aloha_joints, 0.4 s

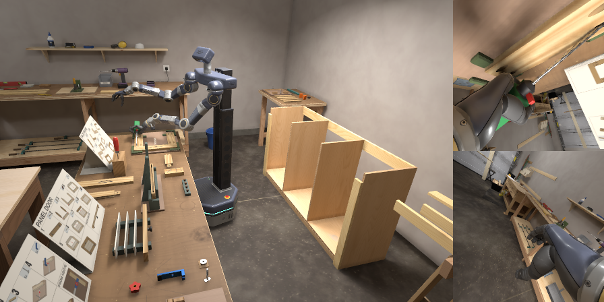R joints 61 67 -55 64 19 -58 42, 627 -604 233, 31 -21 -93, 64 -68 37, 76, tips 15 1 125, 21 92 125, 4 92 126, -13 93 122, -27 91 108. L joints -33 47 -40 45 -23 -40 -101, 615 -234 99, 96 -26 13, -5 29 96, 0, tips 16 -36 119, 19 -50 122, 5 -43 120, -11 -44 120, -27 -59 109. Torso joints 570. Base. Camera 1047 1989 924, -47 -77 -42, -86 51 3
[-0.577, 0.821, -0.693, 0.782, -0.405, -0.698, -1.766, 0.00, 0.016, -0.036, 0.119, 0.019, -0.050, 0.122, 0.005, -0.043, 0.120, -0.011, -0.044, 0.120, -0.027, -0.059, 0.109, 1.062, 1.168, -0.959, 1.122, 0.337, -1.014, 0.730, 0.79, 0.015, 0.001, 0.125, 0.021, 0.092, 0.125, 0.004, 0.092, 0.126, -0.013, 0.093, 0.122, -0.027, 0.091, 0.108, 0.570, 0.000, 0.000, 0.000]

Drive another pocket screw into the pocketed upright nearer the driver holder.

[-0.525, 0.788, -0.695, 0.818, -0.382, -0.682, -1.814, 0.00, 0.019, -0.061, 0.109, 0.019, -0.034, 0.115, 0.005, -0.043, 0.119, -0.012, -0.044, 0.120, -0.027, -0.057, 0.108, 1.057, 1.170, -0.960, 1.126, 0.331, -1.021, 0.736, 0.80, 0.015, 0.001, 0.125, 0.021, 0.092, 0.125, 0.004, 0.092, 0.126, -0.013, 0.092, 0.122, -0.028, 0.094, 0.108, 0.570, 0.000, 0.000, 0.000]
